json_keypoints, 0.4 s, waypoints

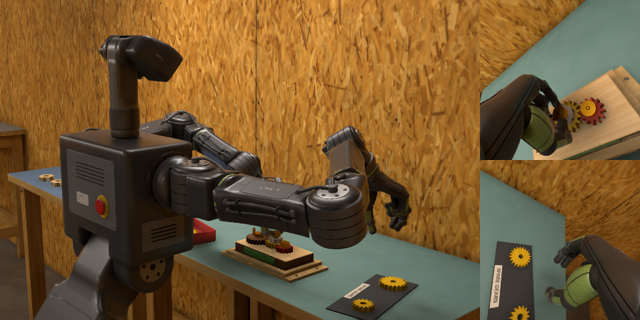R 426 -396 1040, 4 -2 -100, 94 -35 4, 42, tips 16 19 124, 24 75 125, 7 75 125, -10 40 66, -21 39 60. L 440 -50 929, -1 0 -100, -100 -2 1, 10, tips 18 -29 106, 18 -64 108, 7 -44 64, -10 -41 58, -21 -40 52. Base. Camera -696 -1158 1453, 66 72 -20, 74 -67 0
{"right": {"points": [421.4, -393.8, 1159.5, 397.4, -385.0, 1038.3, 455.2, -406.4, 1041.0], "thumb": [15.5, 18.6, 124.3], "index": [24.0, 74.9, 125.2], "middle": [6.8, 75.5, 125.4], "ring": [-9.7, 39.9, 65.9], "little": [-21.4, 39.0, 59.5]}, "left": {"points": [441.7, -49.8, 1048.7, 425.1, -49.9, 928.9, 454.9, -49.5, 928.5], "thumb": [18.1, -29.3, 106.3], "index": [17.5, -64.1, 108.0], "middle": [6.7, -44.1, 64.3], "ring": [-9.6, -40.8, 57.7], "little": [-21.3, -40.4, 52.1]}, "base": [0.0, 0.0, 0.000]}

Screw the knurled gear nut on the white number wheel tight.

{"right": {"points": [421.5, -393.4, 1159.5, 397.4, -384.6, 1038.3, 455.4, -406.0, 1041.0], "thumb": [15.5, 18.7, 124.3], "index": [24.1, 74.5, 125.2], "middle": [6.7, 76.2, 125.5], "little": [-21.3, 39.0, 58.9]}, "left": {"points": [442.0, -49.9, 1048.7, 434.4, -42.9, 928.7, 448.3, -57.2, 928.7], "thumb": [17.8, -35.7, 103.6], "index": [18.9, -56.1, 104.3], "middle": [6.6, -45.1, 62.5], "ring": [-10.1, -42.1, 56.4], "little": [-21.4, -41.7, 50.8]}}
